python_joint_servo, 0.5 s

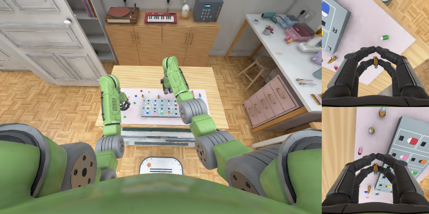R joints -16 30 33 32 144 113 -36, 625 -33 86, 3 2 -100, -97 -25 -4, 0, tips 18 -5 146, 18 8 146, -18 12 147, -18 -12 147. L joints 10 -14 55 68 128 138 61, 480 265 85, 2 -1 -100, -55 84 -2, 0, tips 18 7 146, 18 -6 146, -18 -11 147, -18 13 147. Torso joints 773. Base. Camera 100 3 782, 48 1 -88, 2 -100 0
right.servo_j([-0.286, 0.520, 0.578, 0.558, 2.507, 1.976, -0.620])
right.gripper.move(0.000)
right.move_thumb(0.018, -0.005, 0.146)
right.move_index(0.018, 0.008, 0.146)
right.move_middle(-0.018, 0.012, 0.147)
right.move_ring(-0.018, -0.012, 0.147)
left.servo_j([0.174, -0.238, 0.957, 1.181, 2.242, 2.404, 1.069])
left.gripper.move(0.000)
left.move_thumb(0.018, 0.007, 0.146)
left.move_index(0.018, -0.006, 0.146)
left.move_middle(-0.018, -0.011, 0.147)
left.move_ring(-0.018, 0.013, 0.147)
torso.move(0.773)
base.move(0.000, 0.000, 0.000)

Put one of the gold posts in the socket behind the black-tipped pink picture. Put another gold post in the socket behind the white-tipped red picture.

right.servo_j([-0.221, 0.194, 0.698, 0.920, 2.501, 2.077, 0.160])
right.move_thumb(0.018, -0.002, 0.145)
right.move_index(0.018, 0.005, 0.145)
right.move_middle(-0.018, 0.004, 0.144)
right.move_ring(-0.018, -0.004, 0.144)
left.servo_j([-0.074, -0.313, 0.909, 1.337, 2.365, 2.285, 1.105])
left.move_thumb(0.018, 0.004, 0.145)
left.move_index(0.018, -0.003, 0.144)
left.move_middle(-0.018, -0.004, 0.144)
left.move_ring(-0.018, 0.006, 0.145)
